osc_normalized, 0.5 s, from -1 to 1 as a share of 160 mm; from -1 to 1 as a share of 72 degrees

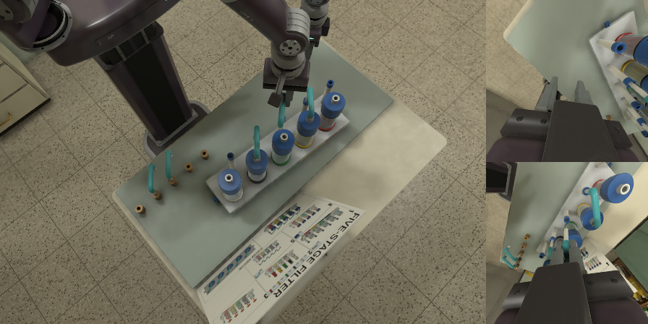R 461 128 1126, 4 -3 -100, 76 65 1, 13. L 357 332 1030, 0 0 -100, 66 -75 0, 36. Base. Camera 716 -197 1854, -27 19 -95, 67 74 -4

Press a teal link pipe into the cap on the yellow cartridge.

[0.018, 0.054, -0.300, -0.007, 0.001, 0.075, 1.00, 0.000, 0.000, 0.000, 0.000, 0.000, 0.000, 0.23, 0.000, 0.000, 0.000]
